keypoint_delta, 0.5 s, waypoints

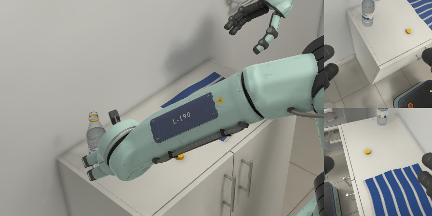R 223 777 1354, -71 61 -34, -42 3 91, 127, tips 0 -76 177, 15 73 179, -15 73 179. L -116 757 818, -13 69 71, 93 -16 33, 127, tips 0 76 177, 15 -73 178, -15 -73 178. Camera 1119, -3 61 79, 100 4 0

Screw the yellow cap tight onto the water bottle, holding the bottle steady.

R457525461473476518495474470t500514499i500485499m500485499 L482546597518515457589544478t500486500i500521500m500521500
